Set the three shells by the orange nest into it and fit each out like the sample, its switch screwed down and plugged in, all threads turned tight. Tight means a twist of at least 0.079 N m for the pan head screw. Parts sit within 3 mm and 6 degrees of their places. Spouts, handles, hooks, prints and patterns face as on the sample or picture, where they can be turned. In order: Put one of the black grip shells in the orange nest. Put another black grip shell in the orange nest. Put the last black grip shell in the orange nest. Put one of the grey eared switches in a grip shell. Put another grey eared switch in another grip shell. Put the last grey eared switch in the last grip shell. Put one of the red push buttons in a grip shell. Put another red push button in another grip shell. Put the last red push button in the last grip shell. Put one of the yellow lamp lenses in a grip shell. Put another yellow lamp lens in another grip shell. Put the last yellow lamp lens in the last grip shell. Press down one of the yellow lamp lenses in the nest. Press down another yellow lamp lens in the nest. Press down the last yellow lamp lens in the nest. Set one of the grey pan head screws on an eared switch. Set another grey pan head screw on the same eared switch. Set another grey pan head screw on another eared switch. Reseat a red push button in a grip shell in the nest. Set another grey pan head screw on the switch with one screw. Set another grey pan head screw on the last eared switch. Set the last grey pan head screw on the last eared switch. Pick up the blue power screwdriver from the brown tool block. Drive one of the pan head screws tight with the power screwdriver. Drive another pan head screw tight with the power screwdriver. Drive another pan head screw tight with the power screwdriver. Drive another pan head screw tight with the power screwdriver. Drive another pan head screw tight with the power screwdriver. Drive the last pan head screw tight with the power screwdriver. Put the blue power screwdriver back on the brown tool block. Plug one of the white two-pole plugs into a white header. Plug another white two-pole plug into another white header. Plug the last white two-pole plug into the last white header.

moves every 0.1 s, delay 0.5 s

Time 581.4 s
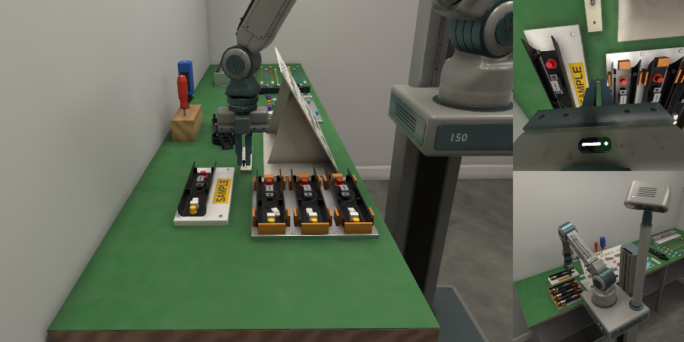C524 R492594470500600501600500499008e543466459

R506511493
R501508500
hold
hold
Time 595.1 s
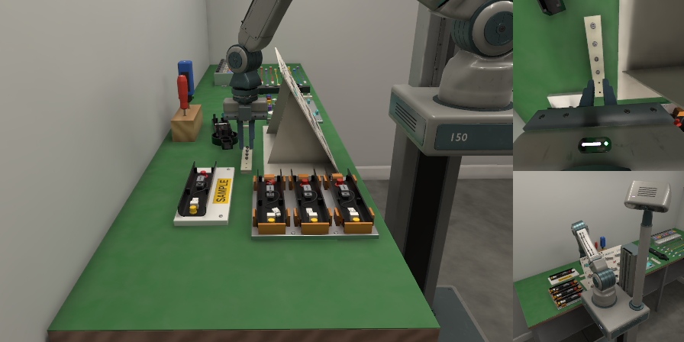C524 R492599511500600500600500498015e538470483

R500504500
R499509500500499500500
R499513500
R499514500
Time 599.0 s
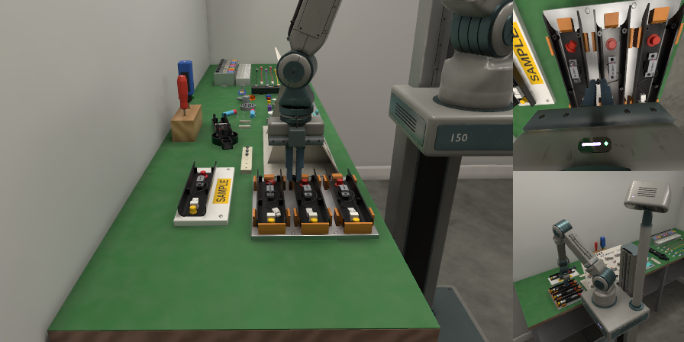C524 R521594451500600500600500499008e556456447

hold
R499503500
R499506500
R500506500
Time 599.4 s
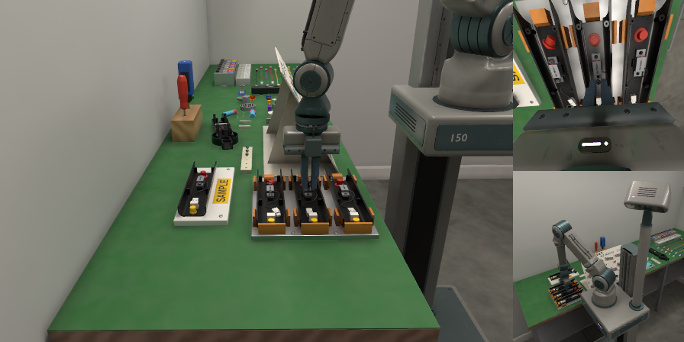C524 R527598449500600500600500499008e555457447

R500505500
R500504500
R500504500500501500500
R500504500
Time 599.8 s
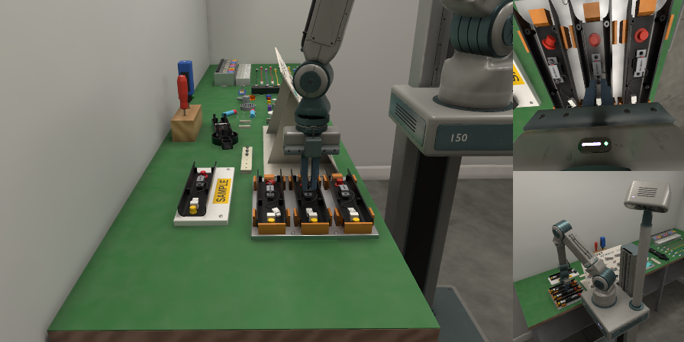C524 R527599449500600500600500499008e555457447

R500504500
hold
hold
R500502500500500500510
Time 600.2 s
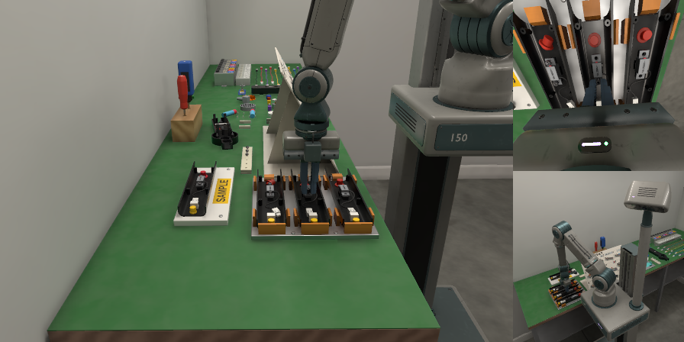C524 R526601449500600500600500499008e553459447

R500502500500500500507
hold
hold
R500497500
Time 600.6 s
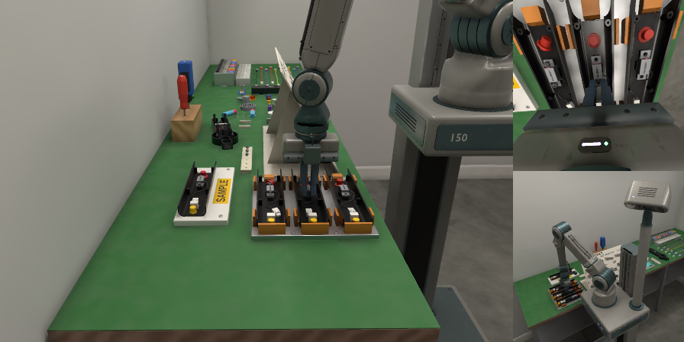C524 R526602449500600500600500498008e552460447

R500492500
R498488502500502500500
R494486506500506500500e507491504
R489490510500511500500
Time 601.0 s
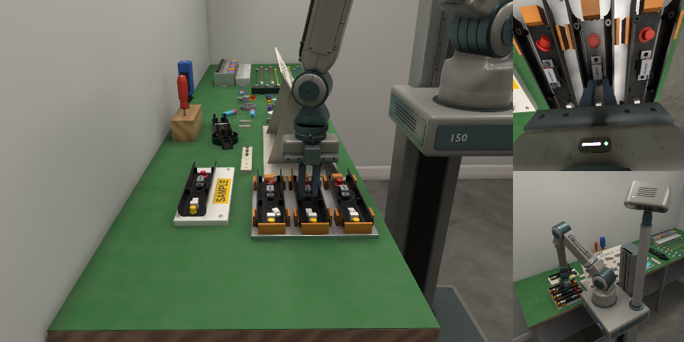C524 R526603449500600500600500498015e552460447

R485496514500514500500
R482500515500517500510
R482501516500518500500
R482501516500518500500
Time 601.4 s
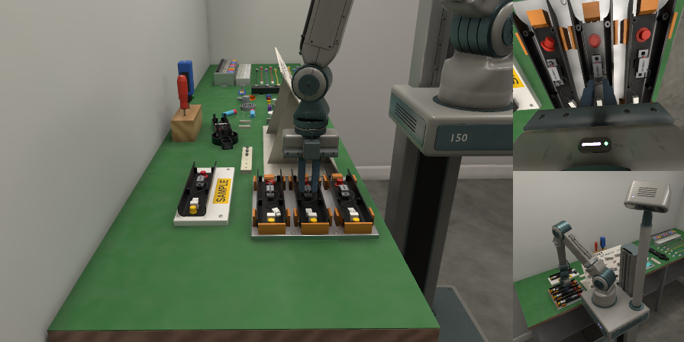C524 R526599450500600500600500496015e554458447

R483502516500517500500
R482502516500517500500
R482501516500517501500
R484501515500516500500
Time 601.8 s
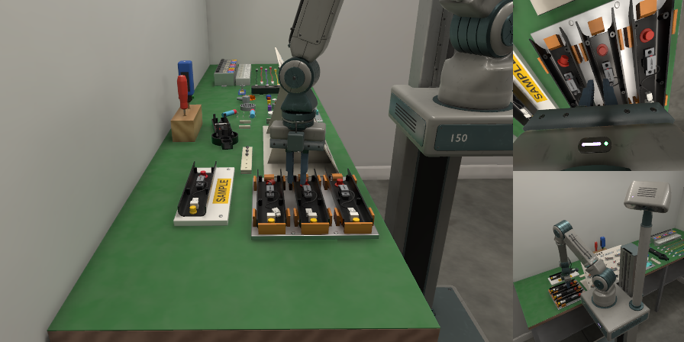C524 R519597455500600500597500474025e553458449

R486501513500514500500
R490501509501511500500
R494500506501507500500
R496500503500504501500
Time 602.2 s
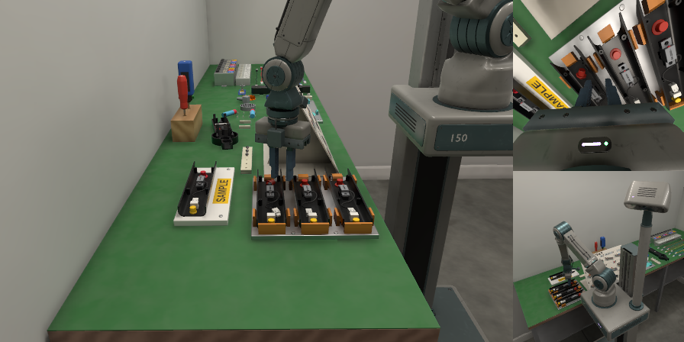C524 R512598462500600500587499451025e550461449

hold
R500500500500500500500
hold
hold
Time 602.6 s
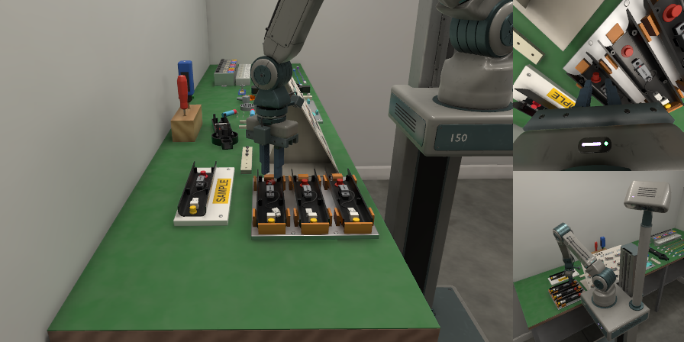C524 R507599467500600500577500436025e548464449

R500505501
R500509501
R500511500500501500500
R501511499
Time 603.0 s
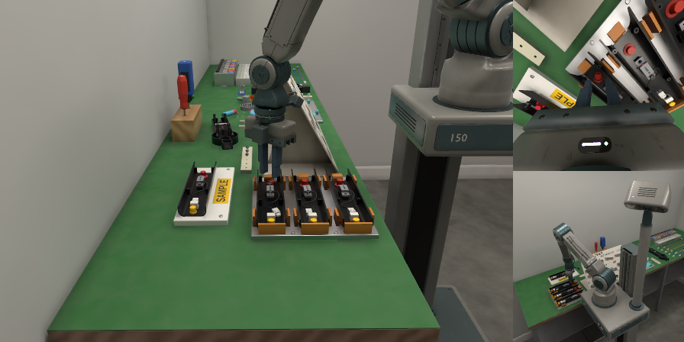C524 R506598468500600500575500434025e547464449

R501510499
R500509500
hold
hold
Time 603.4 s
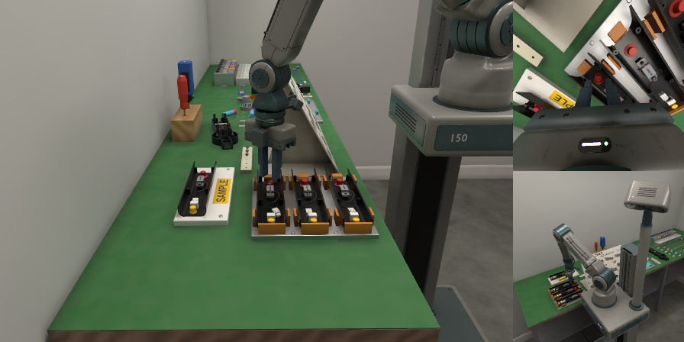C524 R506601468500600500575500434025e546466450

R500500500
R500500500500500500475
hold
hold
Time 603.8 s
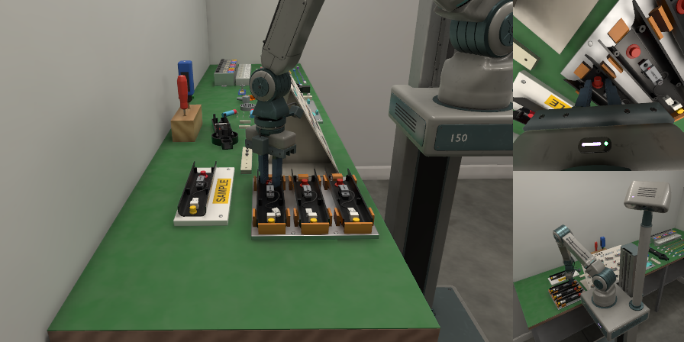C524 R506605468500600500575500434025e544469450

hold
hold
hold
R500496500
R500491500
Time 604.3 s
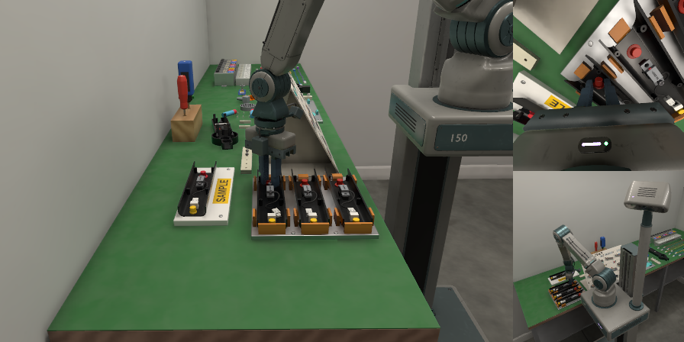C524 R506605468500600500575500434020e544469450

R500483500
R501478499500499499500
R504479491503498497500
R506483482506497495500
R509491469510495492500
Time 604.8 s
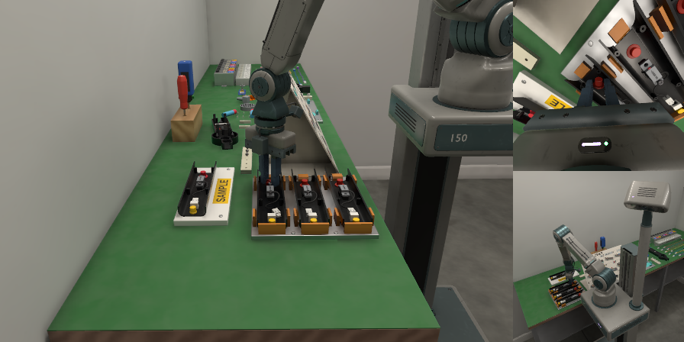C524 R506604468500600500575500434020e544469450

R512498462513494490500
R514502459515493490500
R514502458515493490500
R513501459515493490500
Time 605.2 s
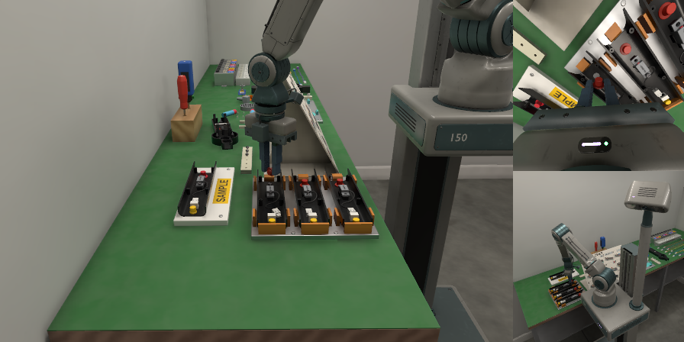C524 R507596466503600502576500435020e549464447

R513501459515493491500
R513501459515493491500e519529468
R513500459515493491500
R512500459516493492500
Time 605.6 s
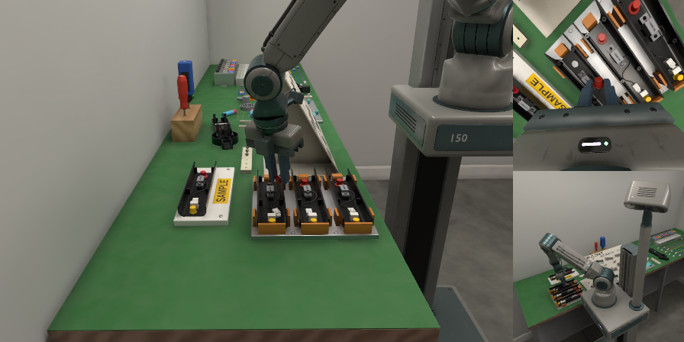C524 R512595450515597521581500442020e557471424

R511501459516493492500
R511503463514493493500
R509505468512494494500
R508508474510496496500
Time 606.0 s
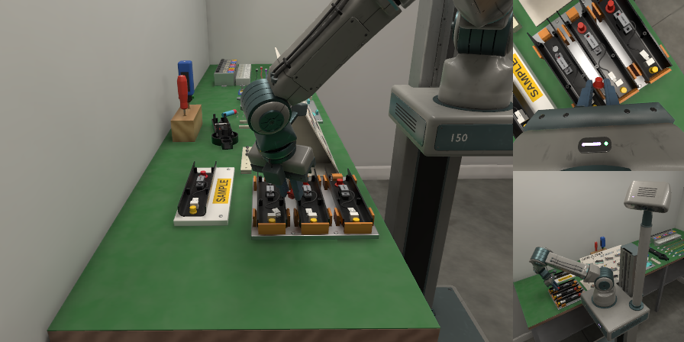C524 R517595433525587543587500451020e566483407

R506512479508497497500
R504516486506497498500
R502519492503498498500
R501518497
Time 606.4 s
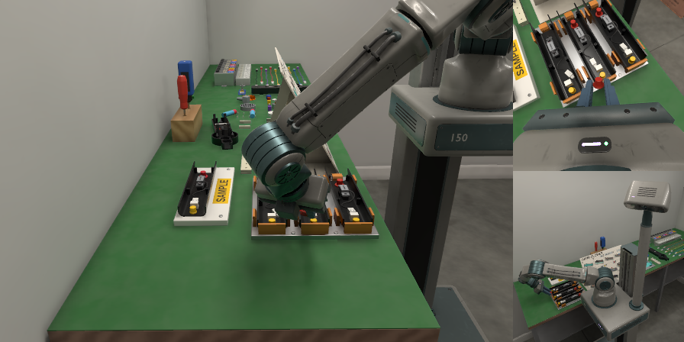C524 R521595416528572563591500460020e572498397

R500514499500500500500
R500508500
hold
hold
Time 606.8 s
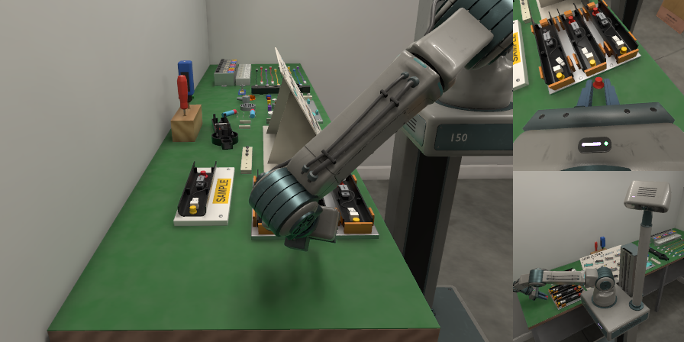C524 R523601408527563572593501464020e573511395

hold
R500502500
R500504500
R500506500
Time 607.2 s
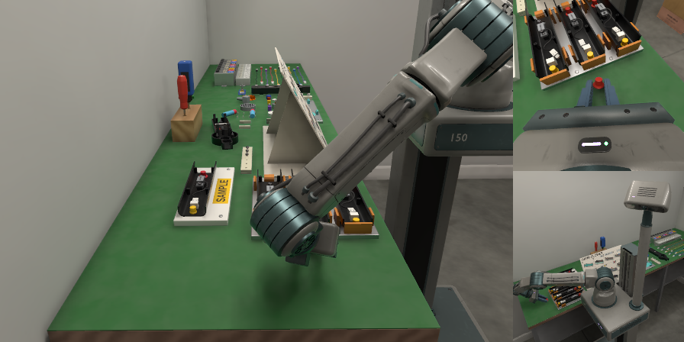C524 R523606407528563573593500464020e571517395

R500506500500500500510
R500504500500500500509
hold
hold
hold
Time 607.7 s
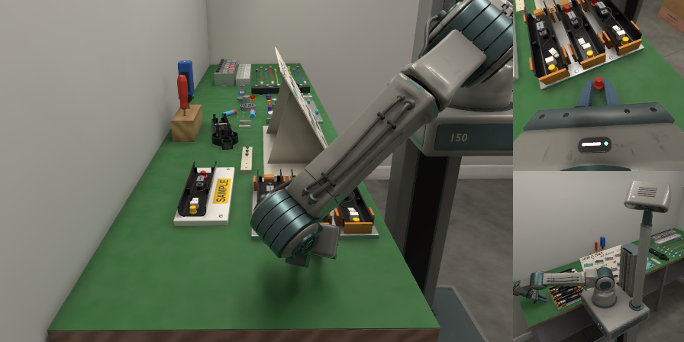C524 R523607408528563573593500464020e571518395

hold
hold
hold
R500499500
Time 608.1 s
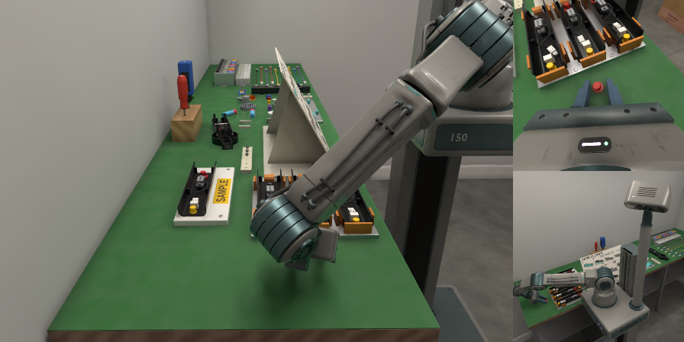C524 R523608408528563573593500464029e571519395

R500495500
R500490500
R500487500496498501500
R499487500492495503500
R499491500488493504500
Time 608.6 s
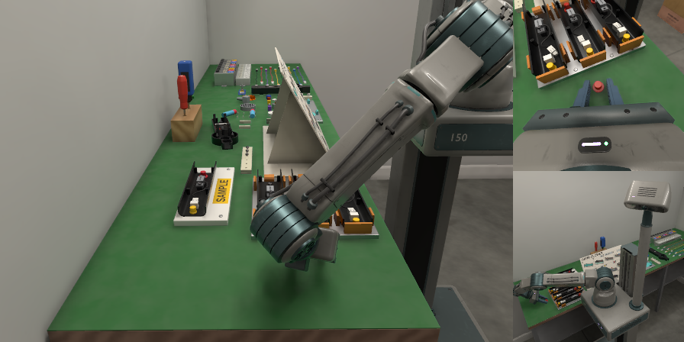C524 R523608408528563573593500464029e571519395

R498496500486491504500
R498499500485491504500
R499499500484491503493
R499499499484490503500
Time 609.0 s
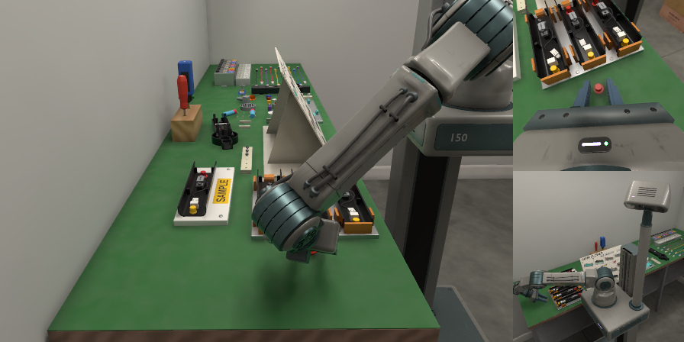C524 R523604408525566571594500466029e572515394

R498498499484490503500
R499498499484491502500
R500498499484491501500
R499499499484491500500
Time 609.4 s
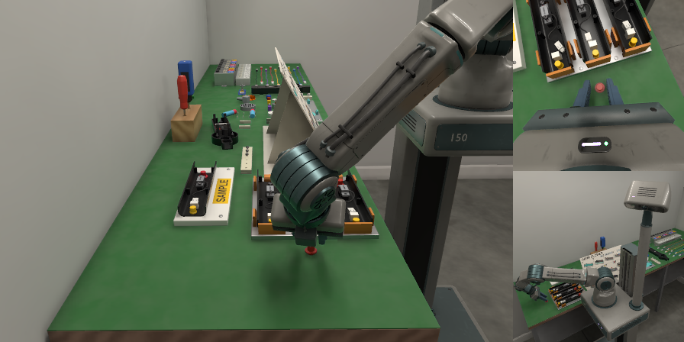C524 R523603408513580558598500478027e578501394

R500498499484490499500
R500498499484490499500
R501497499484491499500
R501497499485492499500
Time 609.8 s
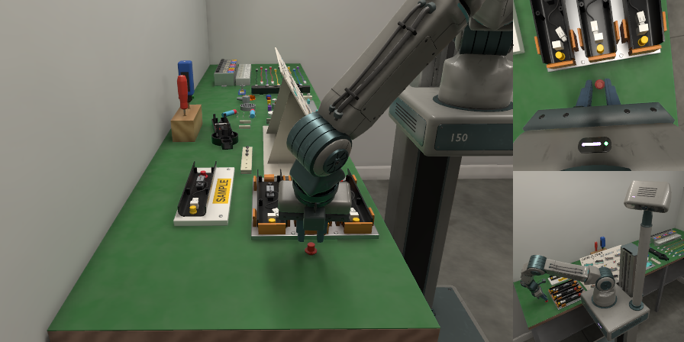C524 R522602407503592539600500492022e579486397

R500497499488493499500
R500498499492496499500
R501499499495497499500
hold
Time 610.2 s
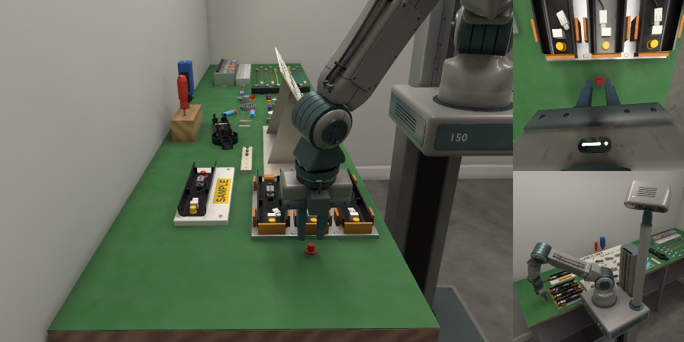C524 R522602407499599517600500506022e574474407

R500500500499500499500
hold
R500500500
hold
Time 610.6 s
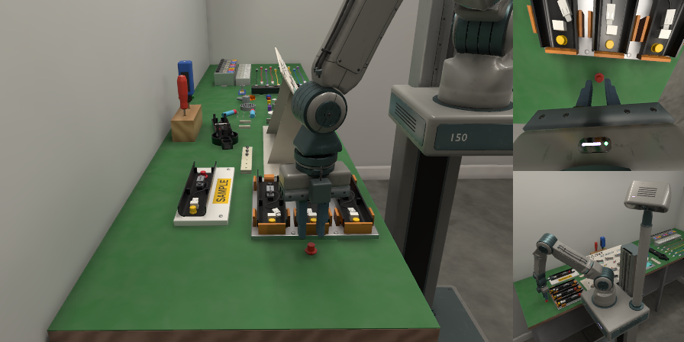C524 R522601406499600502599500515022e566467419

R501504500
R501510501
R501514501
R500515501
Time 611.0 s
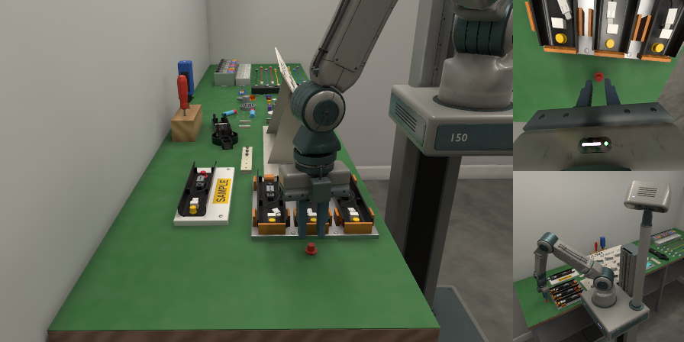C524 R522601406500600500599500516022e565466421

R500513500
R500510500
hold
R500501500
hold
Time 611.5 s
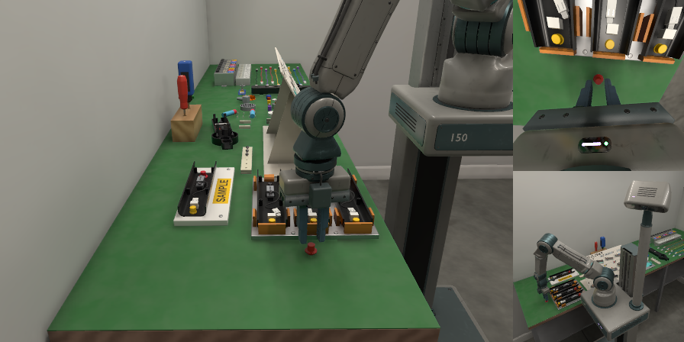C524 R523604406500600500599500515022e563469420

R500500500499500500478
hold
R500501500500500500500
hold
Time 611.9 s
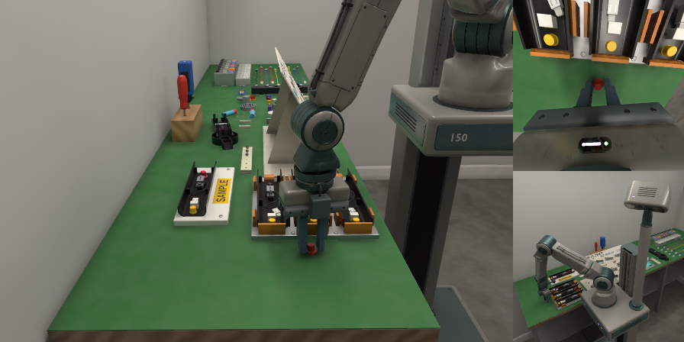C524 R523608407500600500599500516022e561472419

hold
hold
R500493500
R500484501
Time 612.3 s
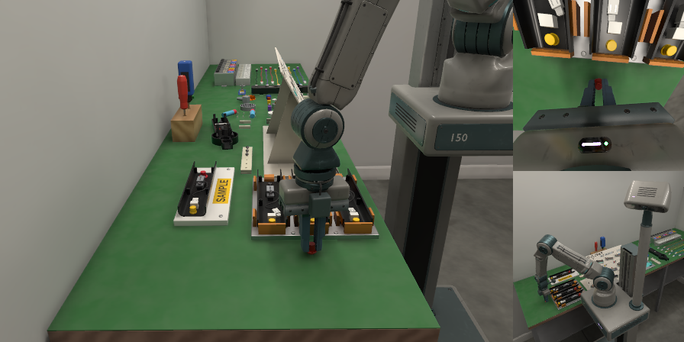C524 R523608407500600499599500516012e561471420

R499476505
R498473510e508479512
R495476518500501500500e503480517
R491482527500503500500e498484520
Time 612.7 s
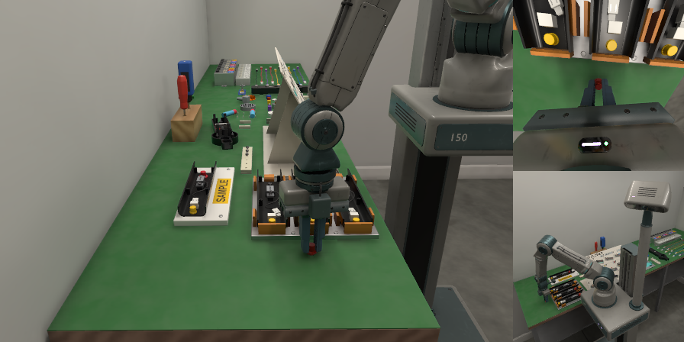C524 R523608406500600500599500516012e561472420

R489489539500504500500e491488524
R486494547501504500500e486491527
R485498553501504500500e482494530
R484499555500504500500e481496532
